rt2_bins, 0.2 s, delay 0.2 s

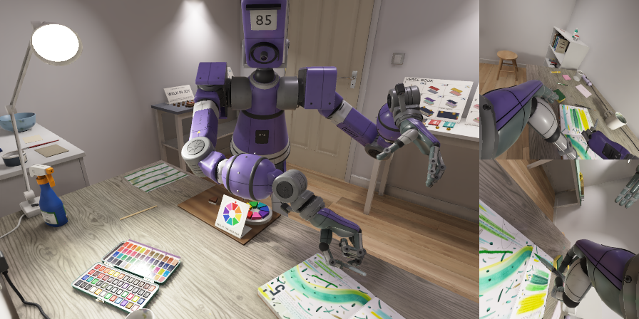R 633 166 876, 71 9 -70, -13 99 0, 3, tips 17 33 107, 18 58 108, 7 44 67, -10 42 60. L 483 324 1057, 47 -62 -62, -69 -70 18, 96, tips 15 12 123, 21 -106 124, 4 -106 125, -13 -107 122. Base. Camera 1093 -54 1342, -91 -3 -40, -3 100 -1

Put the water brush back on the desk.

0 128 128 128 128 128 128 255 128 128 128 128 128 128 128 128 128 128 128 128 128 128 128 128 128 128 0 128 128 128 128 128 128 128 128 128 128 128 128 124 121 122
